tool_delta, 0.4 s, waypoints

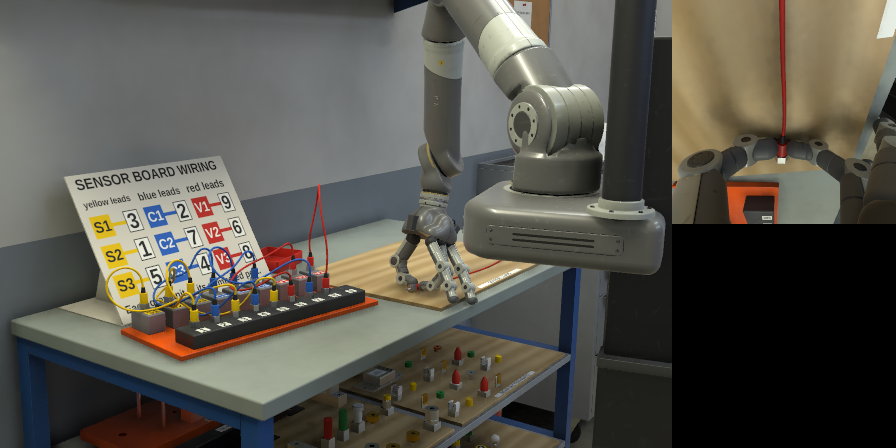R 174 495 1748, -17 97 -19, 70 -2 -72, 8, tips 0 -19 155, 30 116 164, 0 13 156, -30 114 165. Base. Camera 506, 0 20 98, 100 -1 0

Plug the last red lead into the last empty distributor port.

R497501492500500500492t500509498i500489507m500489496r500487508 B500500500
